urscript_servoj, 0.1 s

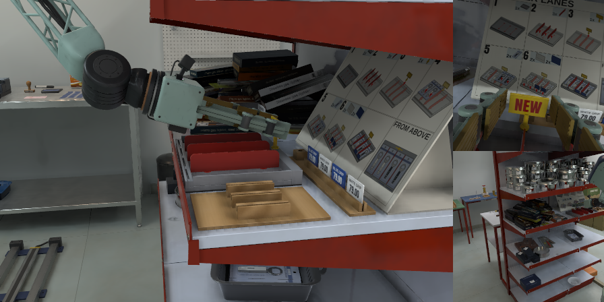R joints 39 40 93 115 43 43, 990 -521 403, 96 1 -29, 1 -100 1, 72. Torso joints 21. Base. Camera 745 -1328 599, 18 94 -29, 98 -18 0
servoj([0.6887, 0.6955, 1.6282, 2.0103, 0.7485, 0.7528])
rq_move(150)
set_torso([0.021])
set_base([0.000, 0.000, 0.0000])

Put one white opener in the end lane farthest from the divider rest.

servoj([0.6979, 0.6813, 1.6503, 2.0087, 0.7584, 0.7463])
set_base([0.000, 0.000, 0.0001])
